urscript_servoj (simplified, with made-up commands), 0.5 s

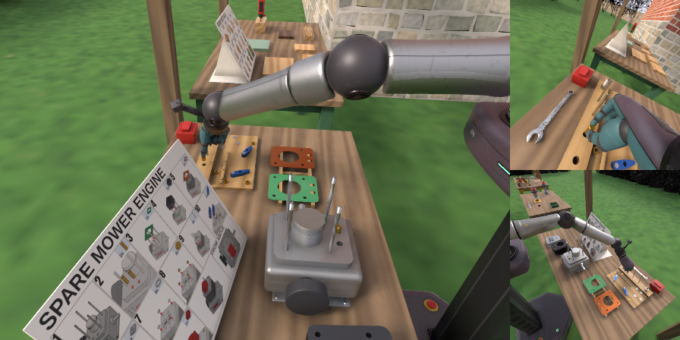R joints -2 92 -48 41 16 36 90, 741 -266 80, 25 0 -97, 2 -100 0, 1, tips 15 35 124, 16 57 125, 6 44 65, -10 42 58, -21 41 52. Torso joints 784. Base. Camera 545 567 628, 4 -81 -59, -100 -7 3
servoj([-0.0294, 1.6137, -0.8370, 0.7210, 0.2766, 0.6365, 1.5792])
rq_move(253)
set_thumb([0.015, 0.035, 0.124])
set_index([0.016, 0.057, 0.125])
set_middle([0.006, 0.044, 0.065])
set_ring([-0.010, 0.042, 0.058])
set_little([-0.021, 0.041, 0.052])
set_torso([0.784])
set_base([0.000, 0.000, 0.0000])

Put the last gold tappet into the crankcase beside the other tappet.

servoj([-0.1494, 1.4058, -0.8109, 1.0648, 0.2745, 0.5313, 1.4903])
rq_move(254)
set_thumb([0.016, 0.043, 0.122])
set_index([0.017, 0.050, 0.123])
